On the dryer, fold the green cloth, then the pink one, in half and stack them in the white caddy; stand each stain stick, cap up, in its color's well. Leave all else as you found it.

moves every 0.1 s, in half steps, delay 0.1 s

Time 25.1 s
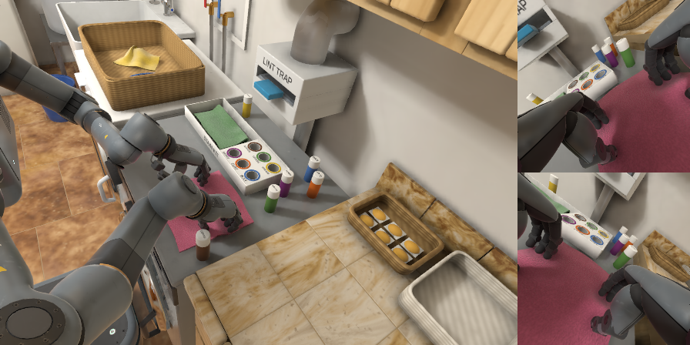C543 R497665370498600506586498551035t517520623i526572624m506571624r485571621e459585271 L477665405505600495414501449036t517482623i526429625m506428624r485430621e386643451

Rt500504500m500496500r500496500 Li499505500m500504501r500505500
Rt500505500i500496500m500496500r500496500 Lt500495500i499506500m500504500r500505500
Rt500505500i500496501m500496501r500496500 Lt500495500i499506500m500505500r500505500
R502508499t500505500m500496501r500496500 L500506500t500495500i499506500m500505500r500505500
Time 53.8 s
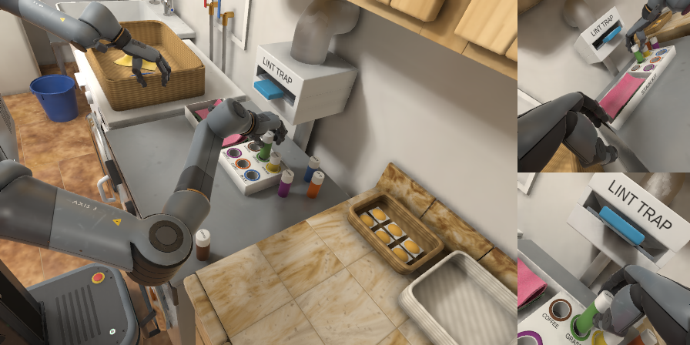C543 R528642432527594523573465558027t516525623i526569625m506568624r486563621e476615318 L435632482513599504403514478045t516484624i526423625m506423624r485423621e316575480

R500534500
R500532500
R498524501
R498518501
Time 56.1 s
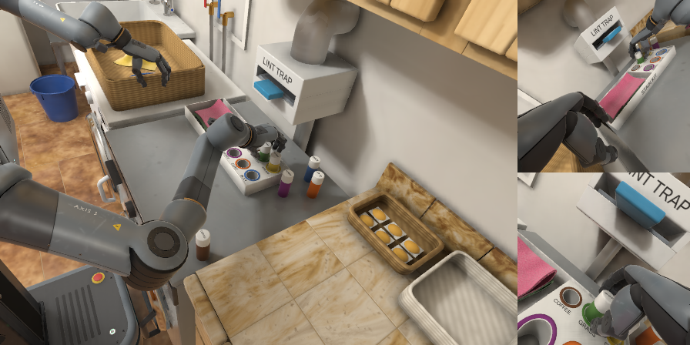C543 R528651432527594523573465558044t517517624i526577625m506577625r485577621e474619319 L435632482513599504403514478045t516484624i526423625m506423624r485423621e316575480

R501458488e511474490
R499452460498502501500e510466463
R499456428497506504500
R507468409495508507500 L499498498
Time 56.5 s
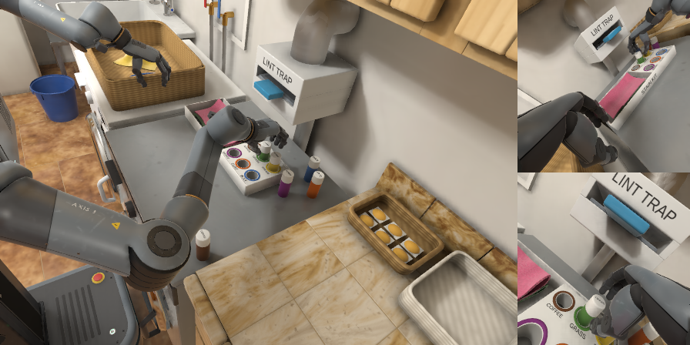C543 R528643426526594522574466558044t517516624i526577624m506577625r485577621e476613311 L435633482513599503403513478045t516484624i526423625m506423624r485423621e316575480

R521476406492508506500
R551482424494506505500
R580486450494506505500
R597488475494506505500
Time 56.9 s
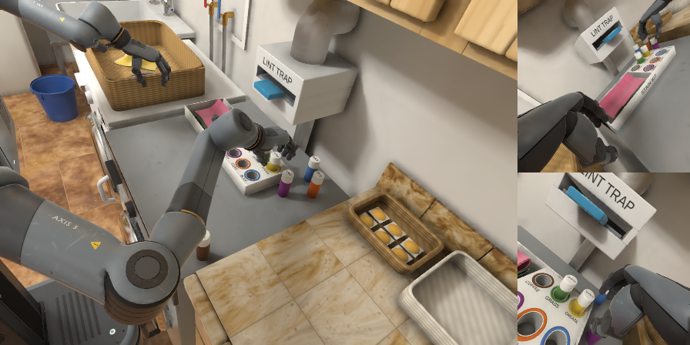C543 R536638408523596516579472555044t517516624i526577624m506577625r485577621e475607302 L435632481513599504403514478045t516484624i526423625m506423624r485423621e316575480

R605488489496506505500
R604490496497506504500
R595496496496506502500e518480556
R569508498496504502500
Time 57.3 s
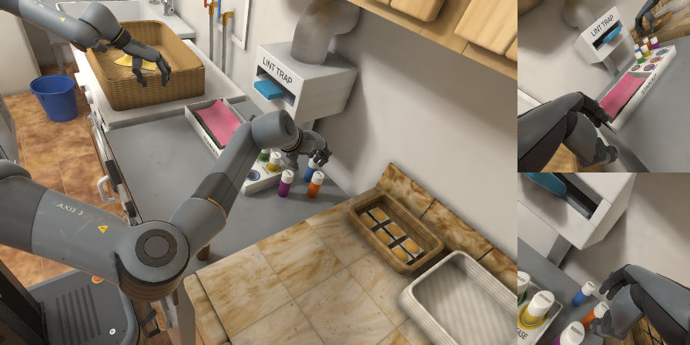C543 R558636406520597512582477552044t517516624i526577624m506577625r485577621e479603313 L435632482513599504403514478045t516484624i526423625m506423624r485423621e315575480

R542518499
R518516500
hold
hold
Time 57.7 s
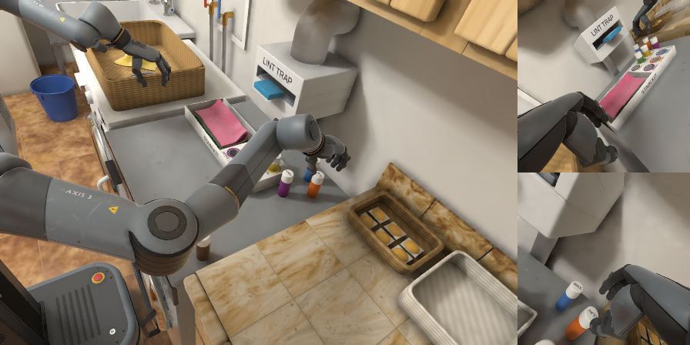C543 R566638405519598511583478552044t517516624i526577624m506577625r485577621e480603317 L435632482513599504403513478045t516484624i526423625m506423624r485423621e315575480

hold
R500516500502502499500
R500532500
R499546498
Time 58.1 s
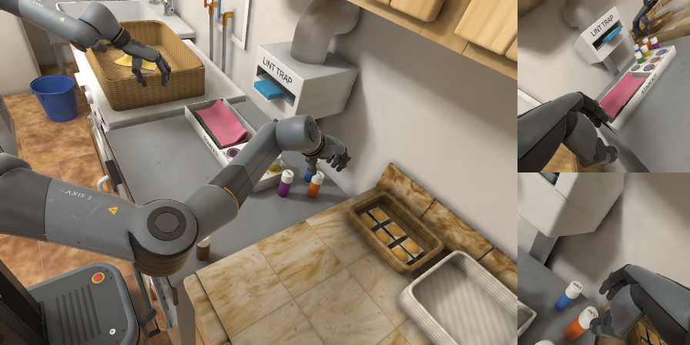C543 R566641405520597511583477551044t517516624i526577624m506577625r485577621e479605317 L435632482513599504403514478045t516484624i526423625m506423624r485423621e316575480

R499552498
R500548500
R499534503
R500520500
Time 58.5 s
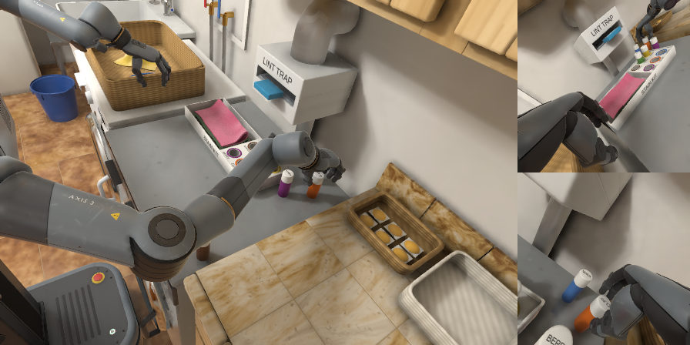C543 R566650405520597511583477551044t517516624i526577624m506577625r485577621e478609318 L435632482513599504403514478045t516484624i526423625m506423624r485423621e316575480

hold
hold
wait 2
Rt500506500i500495500m500494500r501494500
Rt500512500i499490500m500489500r501489500
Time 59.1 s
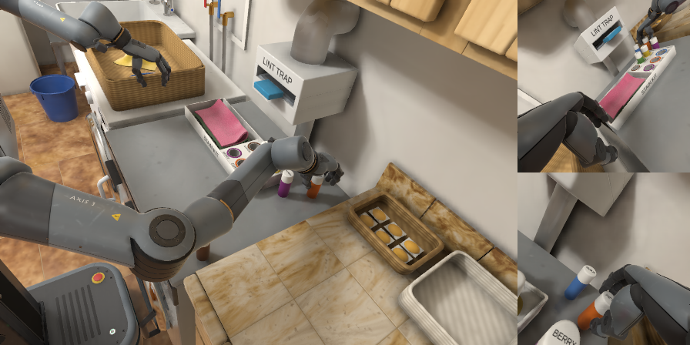C543 R566652405520597511583477551043t517517624i526576624m506576625r485576621e478609318 L435632482513599504403514478045t516484624i526423625m506423624r485423621e316575480

Rt500512500i499489500m500488500r501488500
Rt500511500i499489500m500489500
Rt500500499i500501500m500499500
Rt500505498i500499499m500500499
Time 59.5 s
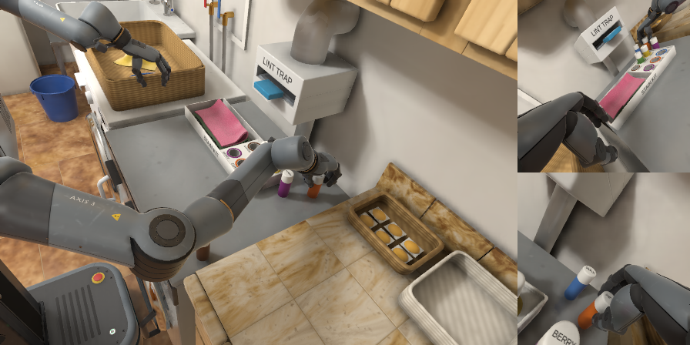C543 R566652405520597511583477551026t517524624i525568625m506566626r486564621e478609318 L435632482513599504403514478045t516484624i526423625m506423624r485423621e316575480

Rt501510497i500498499m500499498r500499500
Rt501513497i500495499m500497498
Rt501511498i500494499
Ri499493499m500495499r500499500
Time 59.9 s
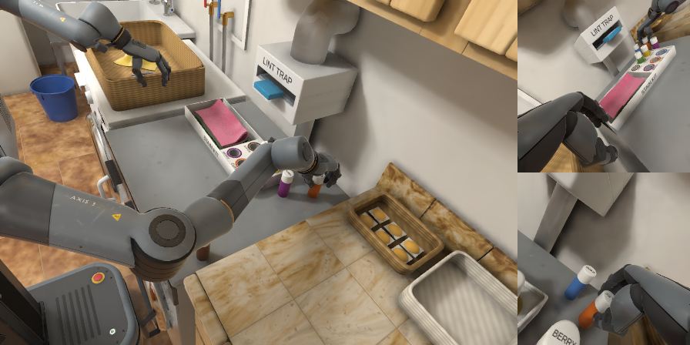C543 R566652405520597511583477551025t517527623i526569625m506568625r486563621e478609318 L435632482513599504403513478045t516484624i526423625m506423624r485423621e316575480

R500486500
R500464500
R500438500t501511497
R499420498
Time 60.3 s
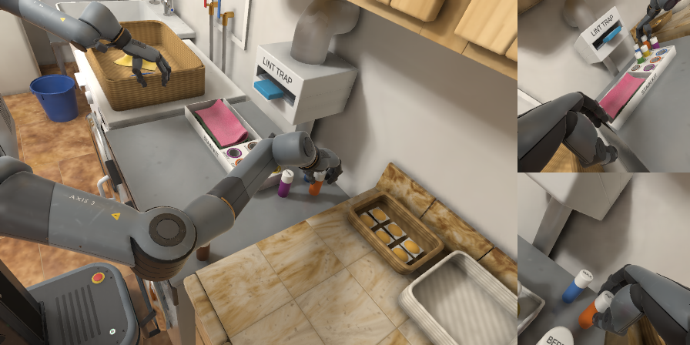C543 R566645405520597511583477551025t517526623i525568625m506567625r486563621e479607317 L435632482513599504403513478045t516484624i526423625m506423624r485423621e316575480

R488414504e509460491
R469418509e509460486
R444436518498500501500e502476481
R416466525e499494480
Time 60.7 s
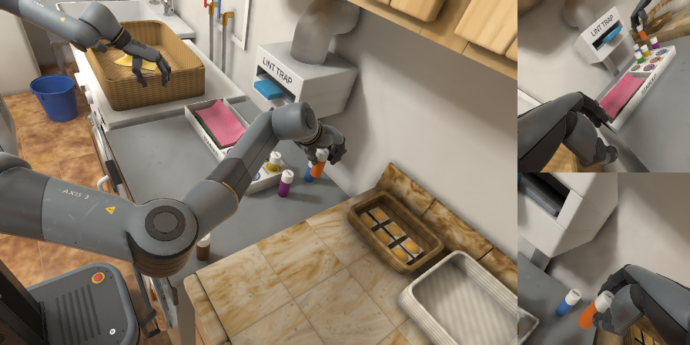C543 R559629407520597511583477551025t517526623i525568625m506567625r486563621e480600314 L435632482513599504403513478045t516484624i526423625m506423624r485423621e316575480

R402484533499500503500
R396492534
R395492536
R394492534499500503500
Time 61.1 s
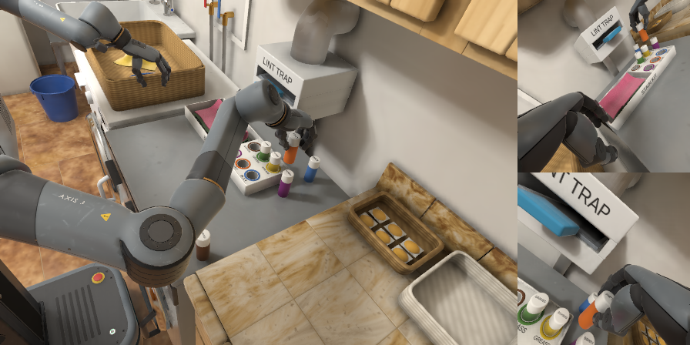C543 R538626414519598511583478551025t517526623i525568625m506567625r486563621e480601311 L435632482513599504403513478045t516484624i526423625m506423624r485423621e316575480

R396494534
R398498534
R415514531497498504500e501508520
R443534520
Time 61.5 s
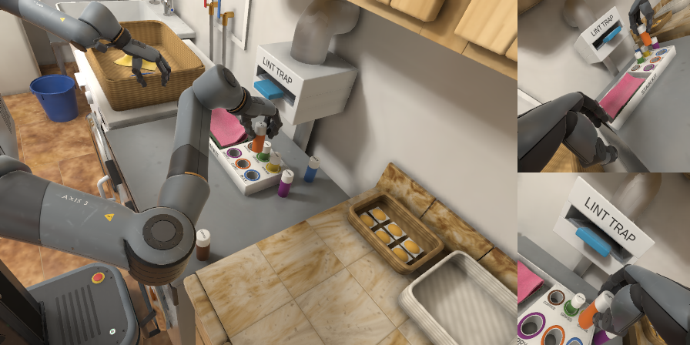C543 R516626421518598510584479551025t517526623i525568625m506567625r486563621e479603314 L435632482513599504403514478045t516484624i526423625m506423624r485423621e316575480

R469548509
R488550502
R498544501
R500540500
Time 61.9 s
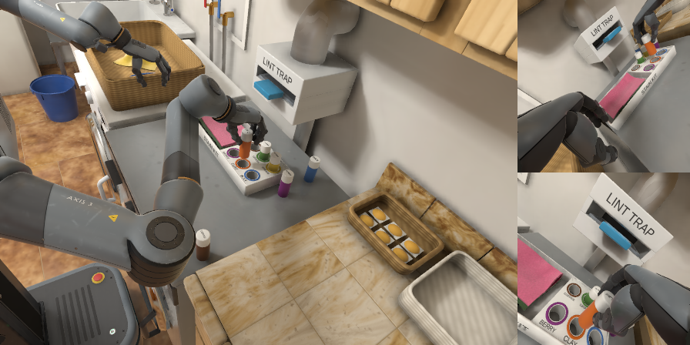C543 R512636422517598510583480551025t517526623i525568625m506567625r486563621e478608315 L435632482513599504403514478045t516484624i526423625m506423624r485423621e316575480

R500530500
Rt502511498
hold
hold
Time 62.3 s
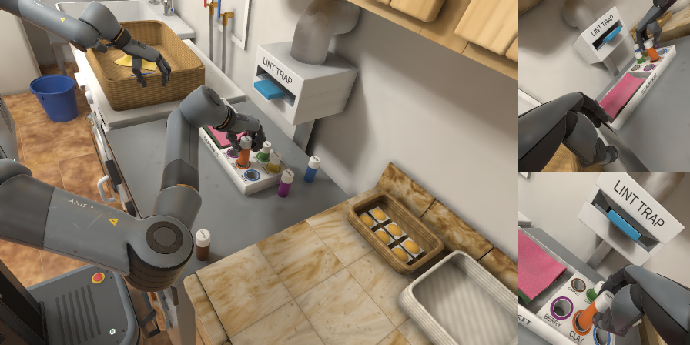C543 R512640423517598510583480551025t517526623i525568625m506567625r486563621e478610314 L435632482513599504403514478045t516484624i526423625m506423624r485423621e316575480

hold
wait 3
R499500498504500498500
R498504496
R498512496504500498500
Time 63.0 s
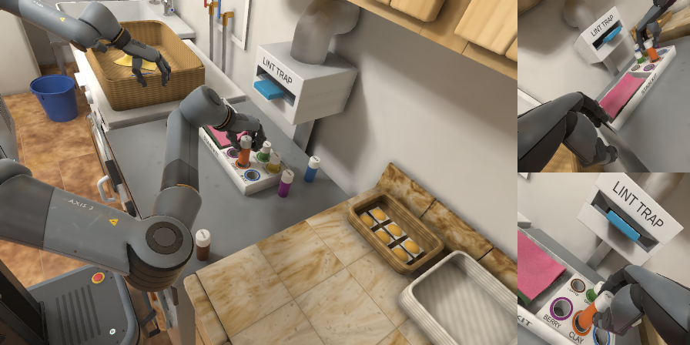C543 R512640422518598511583479551025t517526624i525568625m506567625r486563621e477610314 L435632482513599504403514478045t516484624i526423625m506423624r485423621e316575480

R499520498
R500528500
R501534502e496510502
R500532500e498506501
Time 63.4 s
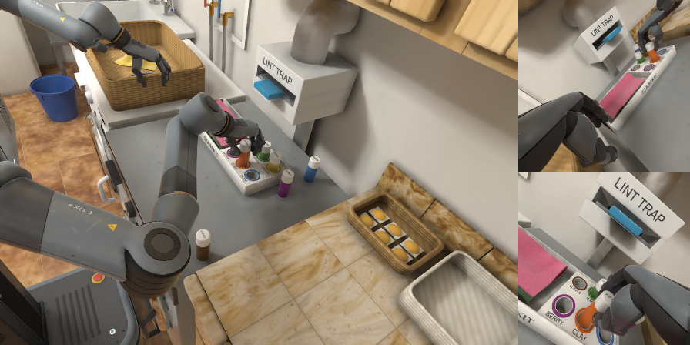C543 R512645422518598512583478551025t517526624i525568625m506567625r486563621e476613313 L435632482513599504403514478045t516484624i526423625m506423624r485423621e316575480

R499526498
R499518498
R498512501
hold
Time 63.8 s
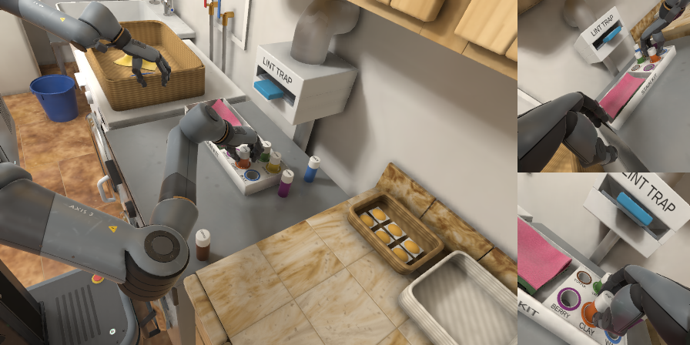C543 R512650422518598512583478551025t517526624i525568625m506567625r486563621e476614313 L435632482513599504403513478045t516484624i526423625m506423624r485423621e315575480

hold
hold
Rt501505499i500497499m500498499
Rt499500500i500499500m500499500
R500500500t500499500i500501500m500501500r500501500
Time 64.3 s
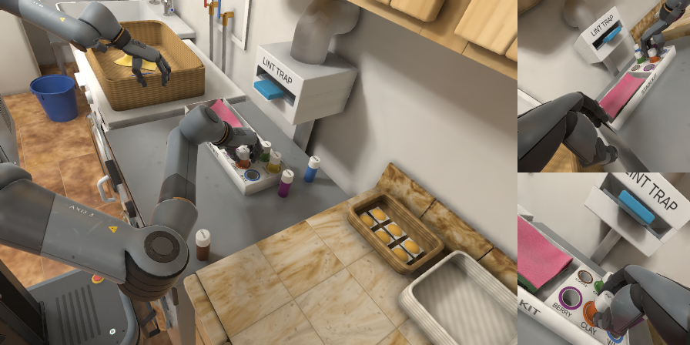C543 R512651422518598512583478551026t517526624i525569625m506567625r486563621e476614313 L435632482513599504403514478045t516484624i526423625m506423624r485423621e315575480

Rt500499500i500502500m500502500r500502500
Rt500498500i500503500m500503500r500503500
Rt500498500i500503500m500503500r500504500
Rt500492500i501507500m500508500r499511500
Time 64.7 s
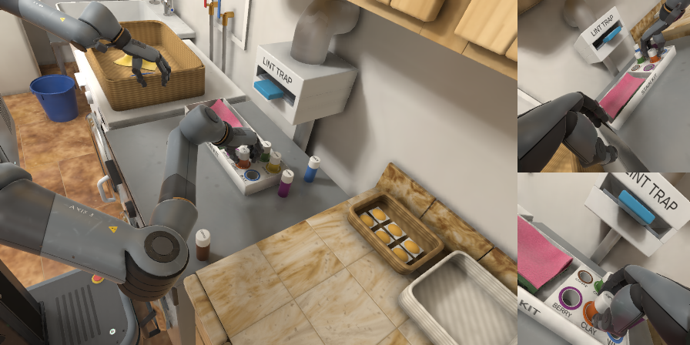C543 R512651422518598512583478551031t517523624i526571625m506570625r486565621e476614313 L435632482513599504403514478045t516484624i526423625m506423624r485423621e315575480

Rt500493500r499511500
Rt500495500i500504500r499509500
hold
hold
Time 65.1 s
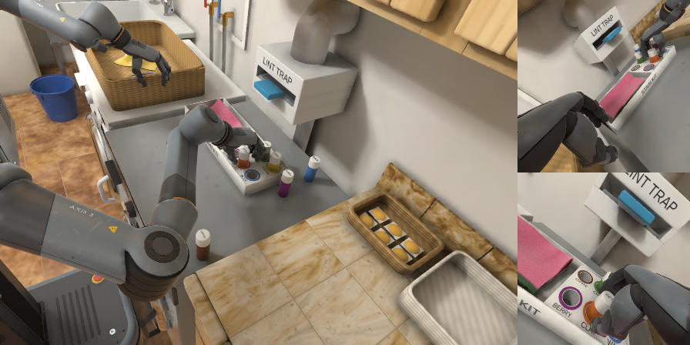C543 R512651422518598512583478551044t517517624i526577625m506577625r485576621e476614313 L435632482513599504403514478045t516484624i526423625m506423624r485423621e315575480

hold
R500490500
R500470500
R505450497498500501500
R513436491
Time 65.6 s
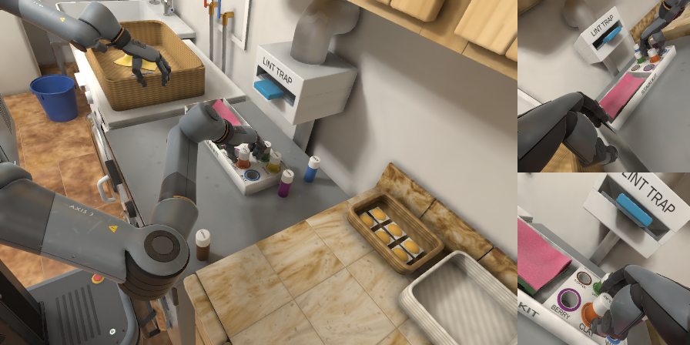C543 R512647422518598512583478551044t517517624i526577625m506577625r485577621e477612313 L435632482513599504403513478045t516484624i526423625m506423624r485423621e315575480

R533444481496496505500
R557470466492492511500
R578492455491492514500e505466479
R584506454491492514500e505466484
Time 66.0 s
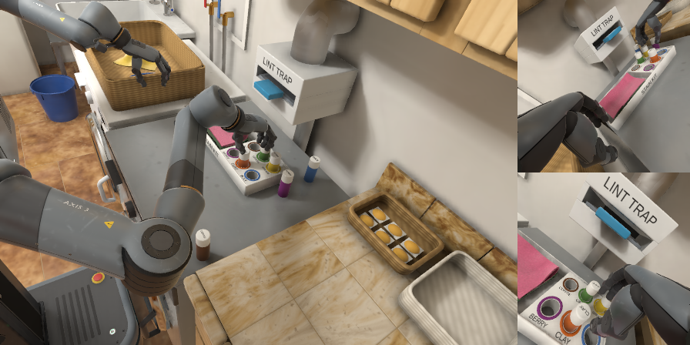C543 R521637417513599508582485555044t517517624i526577625m506577625r485577621e478605310 L435632482513599504403514478045t516484624i526423625m506423624r485423621e315575480

R584510454490490512500
R580510454490490512500
R567508461491492509500
R551504472495494507500
